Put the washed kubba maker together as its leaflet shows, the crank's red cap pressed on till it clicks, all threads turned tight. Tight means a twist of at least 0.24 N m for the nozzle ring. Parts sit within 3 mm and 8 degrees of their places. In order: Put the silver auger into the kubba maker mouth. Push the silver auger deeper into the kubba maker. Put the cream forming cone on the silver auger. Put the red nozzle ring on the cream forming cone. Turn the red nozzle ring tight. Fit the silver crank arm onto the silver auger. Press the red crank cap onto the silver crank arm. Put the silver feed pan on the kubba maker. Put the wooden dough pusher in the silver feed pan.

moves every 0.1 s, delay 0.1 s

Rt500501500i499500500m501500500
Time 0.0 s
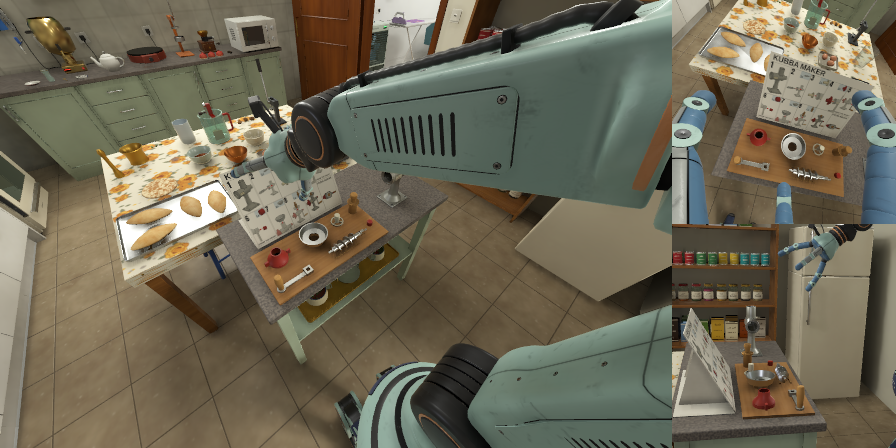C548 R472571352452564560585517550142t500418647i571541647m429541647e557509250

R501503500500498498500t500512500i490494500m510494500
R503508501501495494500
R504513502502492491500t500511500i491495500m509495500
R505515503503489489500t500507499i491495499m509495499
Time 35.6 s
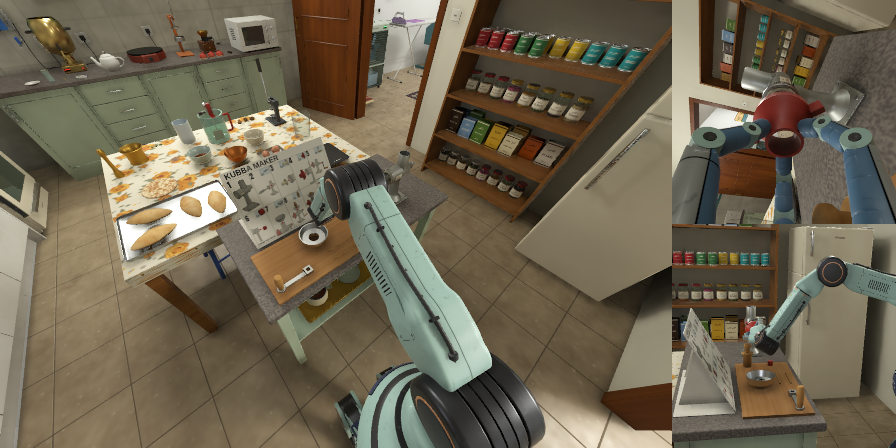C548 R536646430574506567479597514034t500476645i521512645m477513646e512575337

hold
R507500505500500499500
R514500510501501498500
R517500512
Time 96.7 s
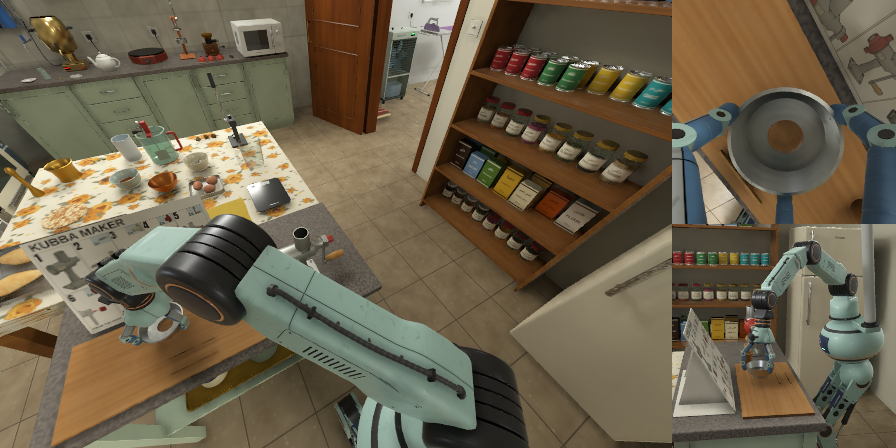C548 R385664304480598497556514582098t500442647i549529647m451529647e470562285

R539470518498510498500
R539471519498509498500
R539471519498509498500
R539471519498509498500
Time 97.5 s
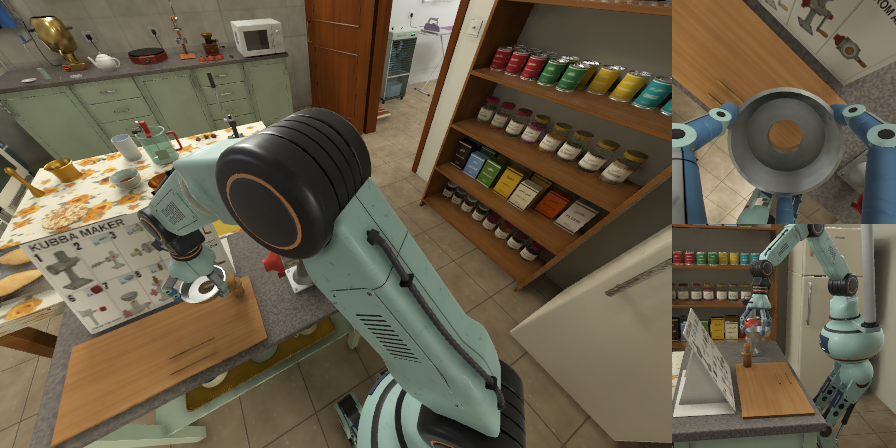C548 R420637322482598498577515562098t500442647i549529647m451529647e499531289

R539473521500508498500m516488498
R539473520500508499500
R539474521500508499500
R540475521500509499500
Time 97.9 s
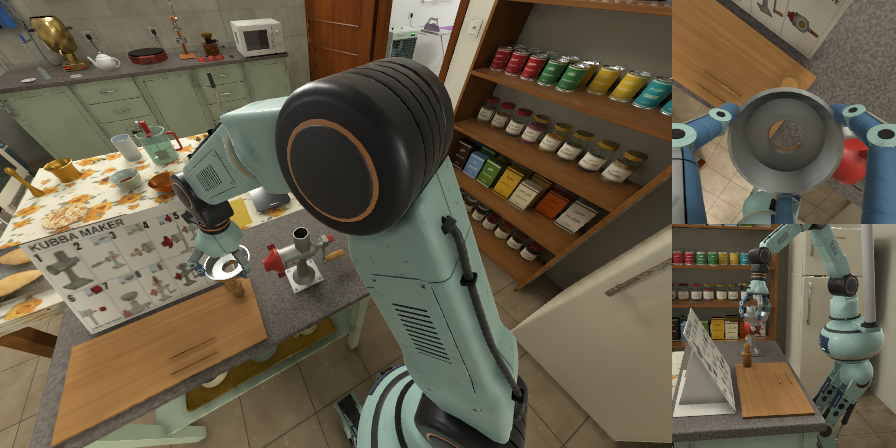C548 R437625331483599500584515552098t500442647i548529647m451529647e512522288

R540476522501509499500
R540478522501509499500
R541480522501510499500
R543483524502511500500
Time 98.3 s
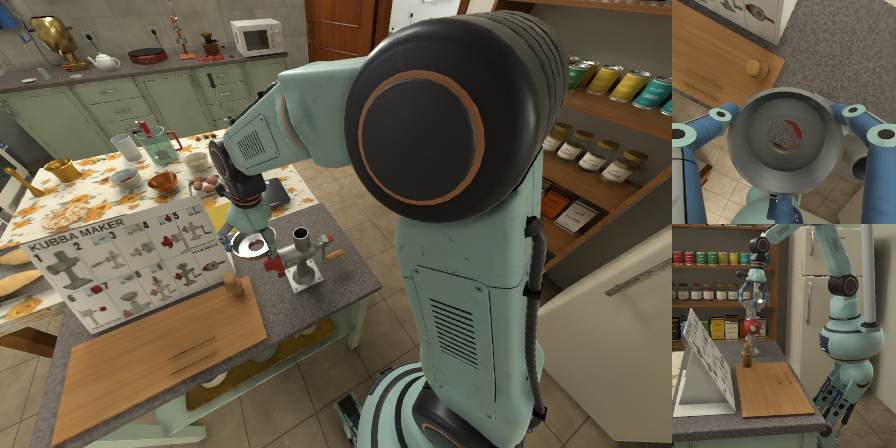C548 R455615341483599503591514539098t500442647i548529647m451529647e524517285

R544487523503511500500
R541493521503512500500
R536499518504512501500
R527505514503509501500
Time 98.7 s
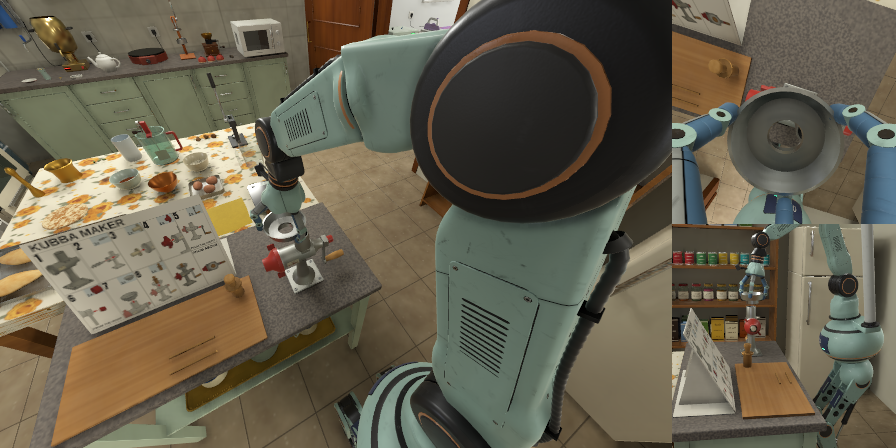C548 R473612350483598511596514523098t500442647i548529647m451529647e532514281

R518509509502506500500
R508507505
R502502501
hold
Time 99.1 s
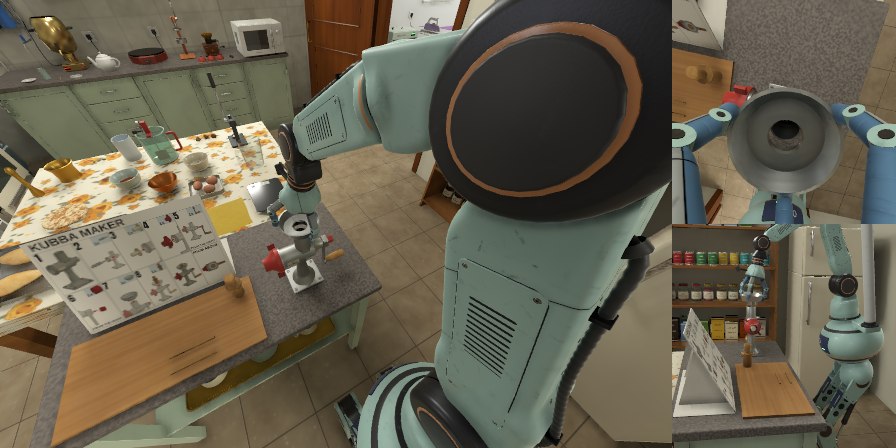C548 R477615353483598513597514518098t500442647i548529647m451529647e533513281

R500499500501500500500
R500500500
Rm516487499
hold
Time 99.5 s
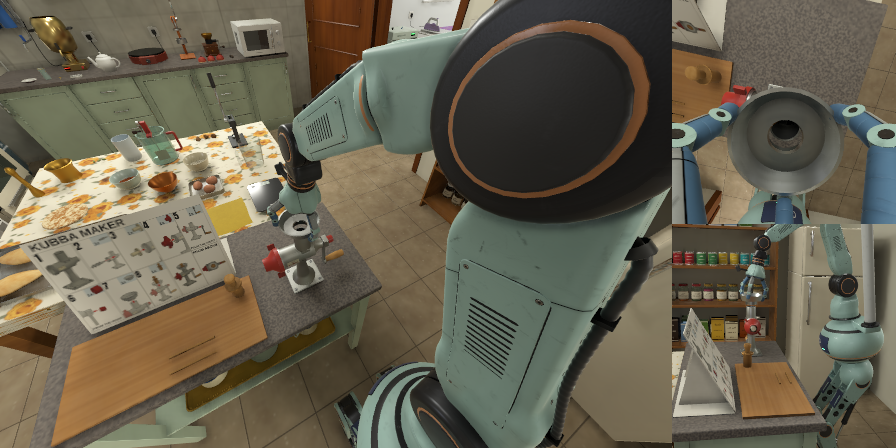C548 R477615353483598514597514518098t500442647i548529647m451529647e533513281

R499504500
R498510500
R498513500
R500513500
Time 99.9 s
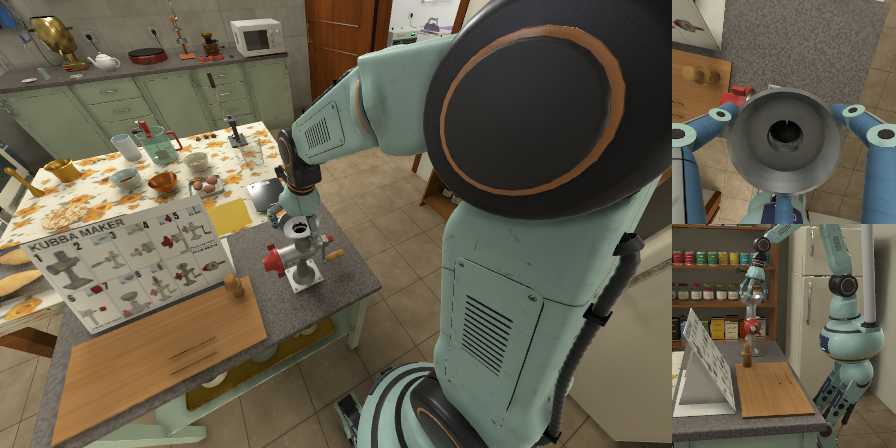C548 R477618353483598514597514518098t500442647i548529647m451528647e532514282

R501512500
R500510500
R500505500
hold
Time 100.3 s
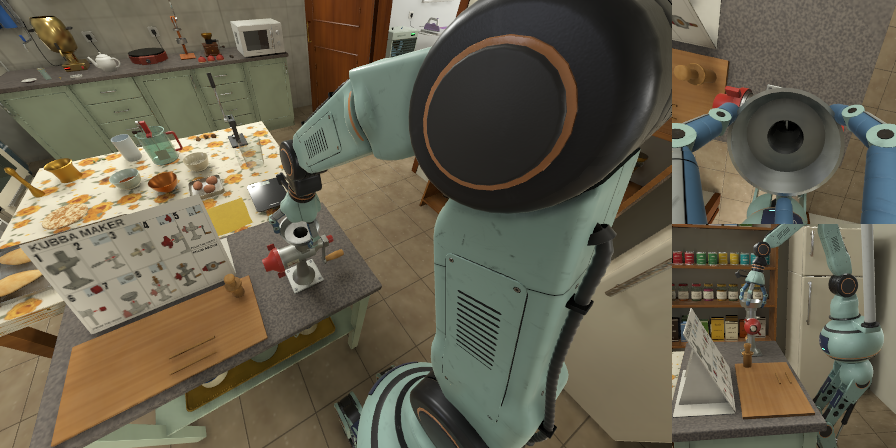C548 R477622353483598514597514518097t500442647i548528647m451528647e531515284

hold
Rt500511500i489492500m512491500
R500498500t500504500i496497500m504497500
R501492499t500499500i501501500m499501500
R501486499t500497500i503502500m497501500
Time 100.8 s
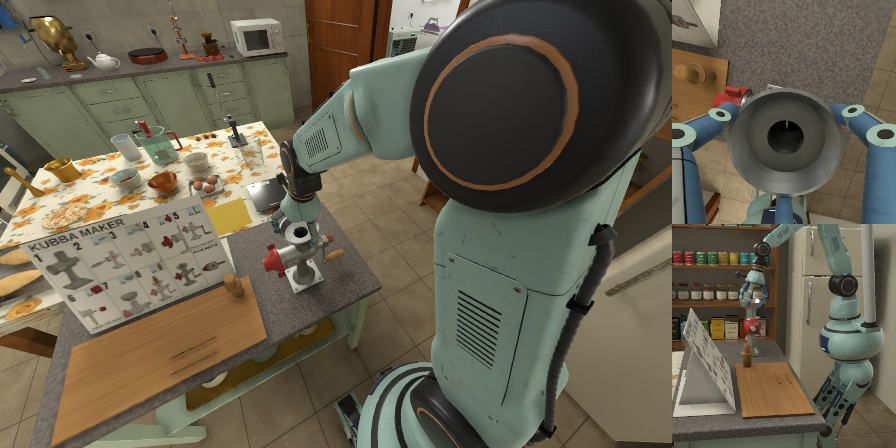C548 R477621353483598514597514518100t500441646i549529647m450529647e531514283

R501483499t500495500i504503500m496502500
R501483499t500490500i512507500m489506500
R501490499t500489500i512506500m489506500
Rt500493500i508504500m493504500
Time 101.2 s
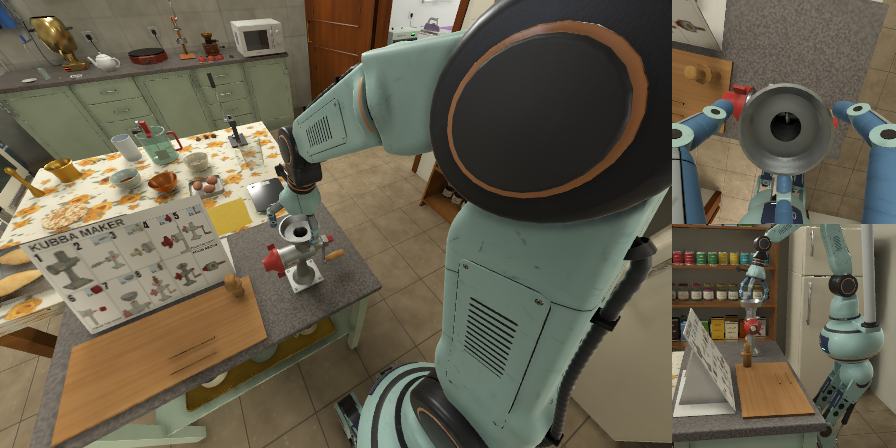C548 R478615352483598514597514518121t500431647i559535647m441534647e533513280

Rt500498500i502500500m498501500
R500500500t500501500m501500500
R498499499t500511500i496497500m504498500
R491495497501501501500t500514500i491495500m510495500
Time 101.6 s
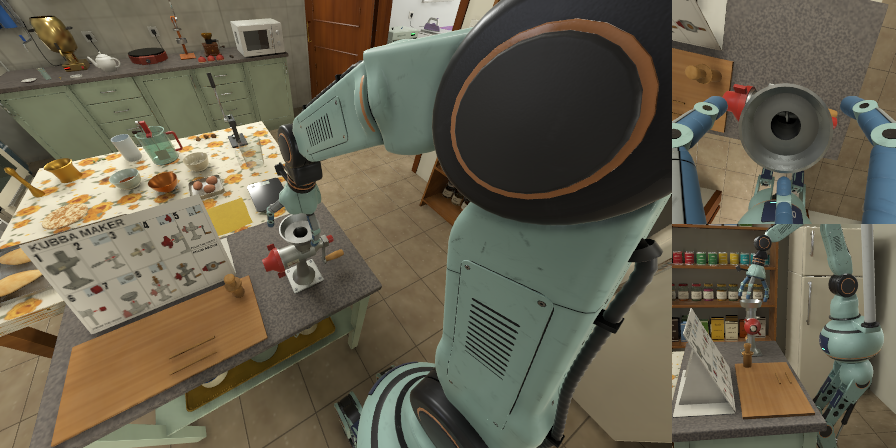C548 R477614352483598514597514518123t500431647i560535647m439535647e533513280

R482491494t500511500i491495500m509495500
R473492491501501502500t500505500i491495500m509495500
R466495488501502503500t500502500i491495500m509494500
R463502486501501504500t500503500i491495500m509494500
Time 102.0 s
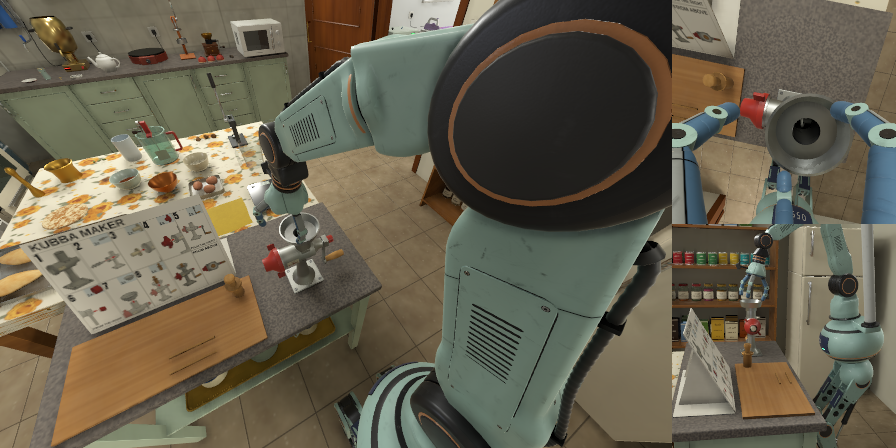C548 R466611348481597516597517516099t500443647i550529647m450529647e531513280

R461507485501500504500t500505500i491495500m510494500
R462513486501500503500t500507500i490494500m510495500
R463518486t500508500i490494500m510494500
R465522486500499502500t500508500i490494500m511494500
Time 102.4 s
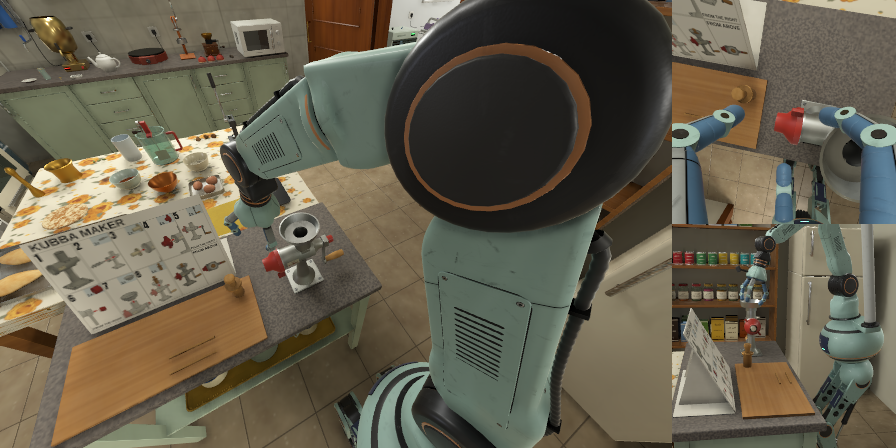C548 R450617342478596518597520516077t500450647i539522647m462522647e524516282

R467524487501498502500t500511500i489494500m511494500
R468526488t500512500i490494500m510495500
R469527490500498501500t500512500i495497500m505497500
R470528491500497501500t500506499i498499499m502499499
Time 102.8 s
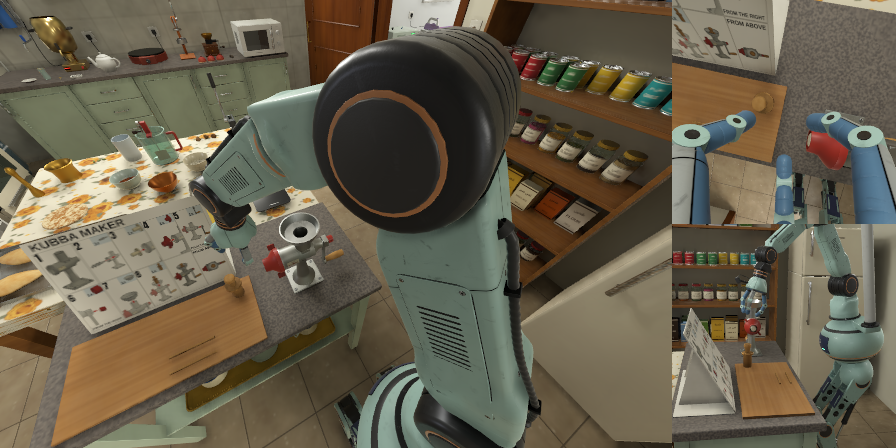C548 R435628337476595518596521519051t500463647i528516647m473516647e513521286

R472529492500496501500t500506498i490494497m510494497
R476527494500496501500t500505500i498499500m501499500
R481525496500496500500t500507498i491495497m509495497
R488520498t500502501i503502501m496502501
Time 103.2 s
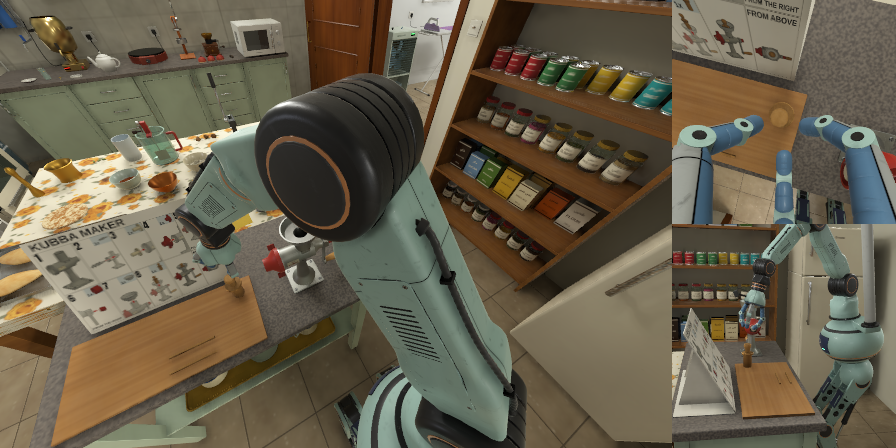C548 R425640334475595516595521524039t500470646i523513646m477513646e502528290

R494516499m497502501
R498508499500499501500
R500503500
R500500500500500500500
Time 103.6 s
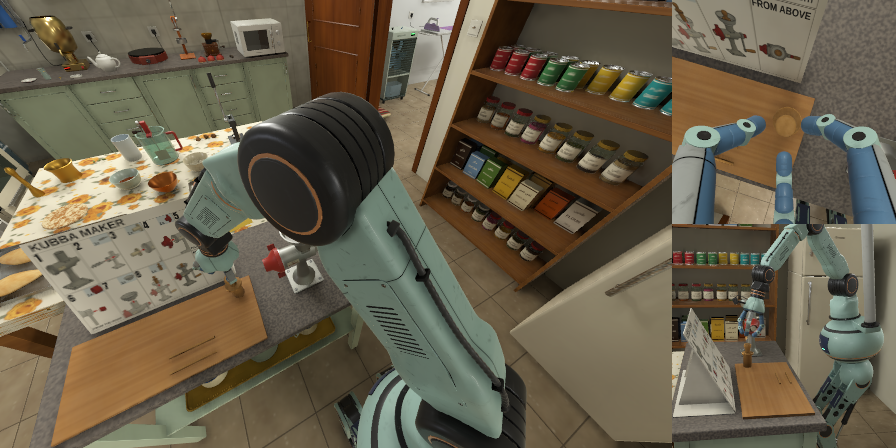C548 R423644333474595516594521526043t500470646i525515646m475515647e500531291

hold
hold
R499508500
R499517499500500499500
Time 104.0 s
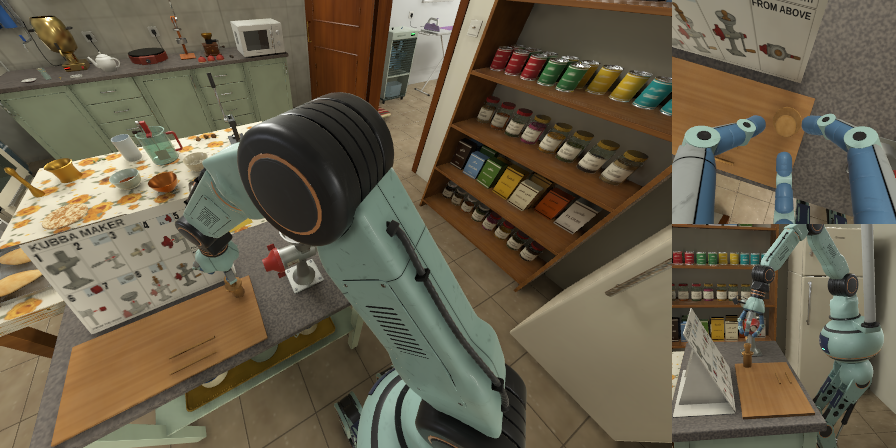C548 R423645333475595516594521525044t500470647i525515646m475515647e499531291

R499523499
R499524499
R500520500
R501514500
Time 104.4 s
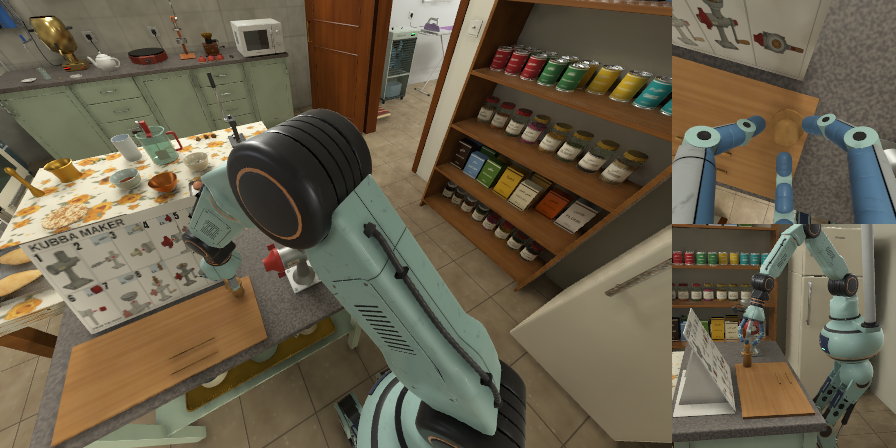C548 R423655333476596516595520525044t500470647i525515646m475515647e495536293

R500506500500499500500
hold
hold
Rt500505500i496498500m504497500
hold
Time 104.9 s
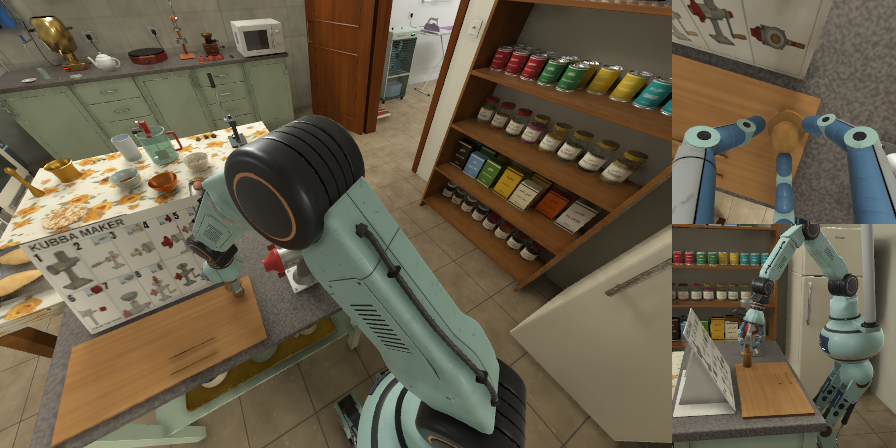C548 R422657333476596515594520526043t500470647i525515646m475515647e494537294

Rt500505500i496498500m505497500
Rt500505500i496497500m505497500
R500501500t500505500i496497500m505497500
Rt500505500i496497500m505497500
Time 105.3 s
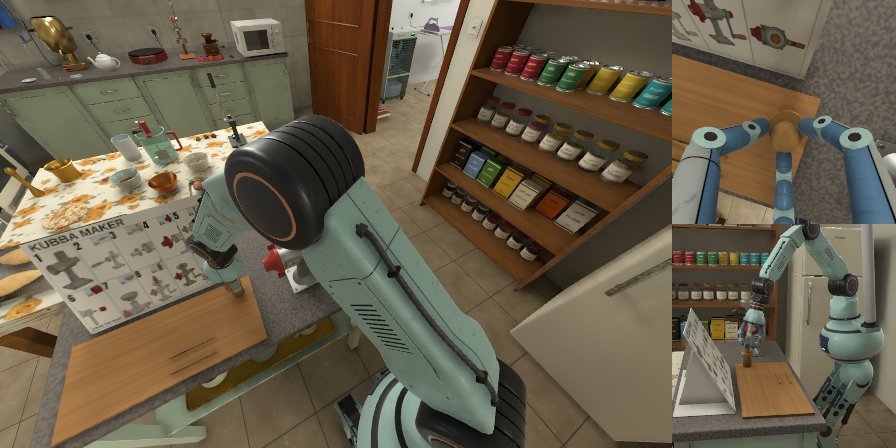C548 R422657333476596515594520526031t500477647i521512647m480511647e494537294

R500500500t500505500i496498500m505497500
Rt500503499i496498498m505497498
Rt500508496i488493494m512493494
Rt500514493i482489490m518489489
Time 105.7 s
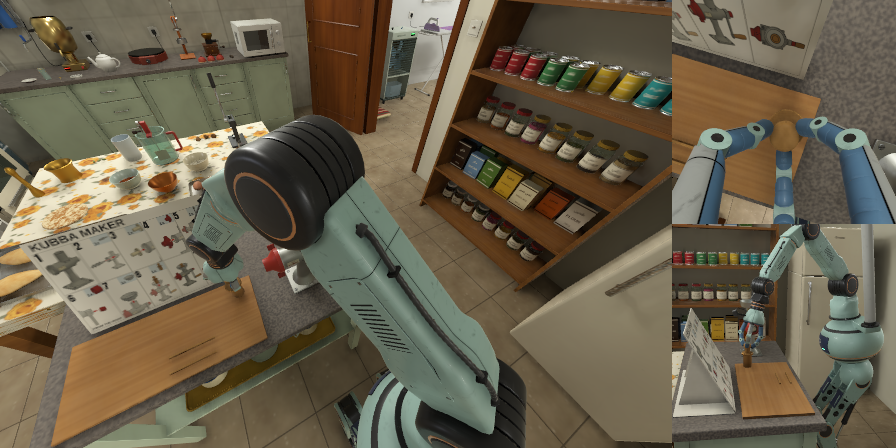C548 R422657333476596515594520526026t500479647i519511647m482510647e494537294

Rt500510495i486492493m514492492
Rm513493493
Ri487493494
hold
hold
